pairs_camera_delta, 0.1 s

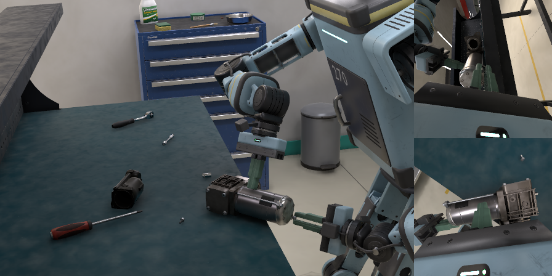R 112 113 1458, -22 98 -2, -82 -17 55, 0. L 226 197 1453, -81 -17 56, -17 98 7, 8. Base. Camera 697, -5 -94 -34

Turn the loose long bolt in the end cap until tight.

R: position x=+0 y=+9 z=+3 rotation rx=+0.5 ry=+0.2 rz=-0.4 | L: position x=-1 y=+2 z=+0 rotation rx=-13.8 ry=-2.6 rz=+9.2 grip=-8 | base forward=+0 left=+0 turn_left=+0.0
